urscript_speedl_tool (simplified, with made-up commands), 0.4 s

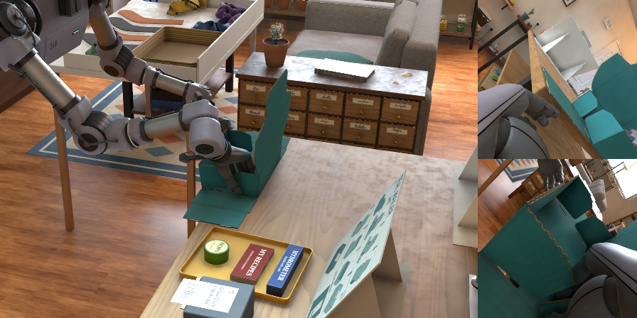R 21 922 1618, 34 93 -10, 30 -1 95, 0, tips 15 38 123, 21 50 125, 5 50 124, -11 50 121, -29 49 109. L -46 955 2016, -15 -5 -99, -99 -3 16, 96, tips 15 12 123, 26 -105 124, 5 -106 125, -16 -106 121, -39 -101 104. Base. Camera 1781, 1 46 89, 100 -2 0

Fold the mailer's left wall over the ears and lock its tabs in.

right: speedl(in_tool([0.000, 0.000, 0.000, 0.00, 0.00, 0.00]), a=5)
right: rq_move(254)
right: set_thumb([0.000, 0.000, 0.000])
right: set_index([0.000, 0.000, 0.000])
right: set_middle([0.000, 0.000, 0.000])
right: set_ring([0.000, 0.000, 0.000])
right: set_little([0.000, 0.000, 0.000])
left: speedl(in_tool([-0.009, -0.062, 0.010, 0.06, 0.37, -0.23]), a=5)
left: rq_move(0)
left: set_thumb([0.000, 0.000, 0.000])
left: set_index([0.000, 0.000, 0.000])
left: set_middle([0.000, 0.000, 0.000])
left: set_ring([0.000, 0.000, 0.000])
left: set_little([0.000, 0.000, 0.000])
set_base([0.000, 0.000, 0.000])
